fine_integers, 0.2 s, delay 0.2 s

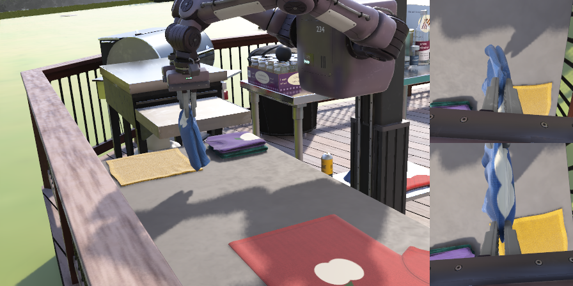R 523 -124 1045, 3 14 -99, 99 -16 1, 8. L 548 -8 1048, -2 -11 -99, 98 -22 1, 7. Base. Camera 987 1262 1375, -35 -89 -30, -92 39 -7
52312,-12403,104474,-23230,-19813,-1734,757,54786,-818,104768,23926,19164,-1241,734,0,0,0

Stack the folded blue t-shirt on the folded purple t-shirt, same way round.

54567,-15482,104542,-22189,-20982,-1549,705,55844,-3810,104896,22673,20472,-1298,445,2,-3,-4
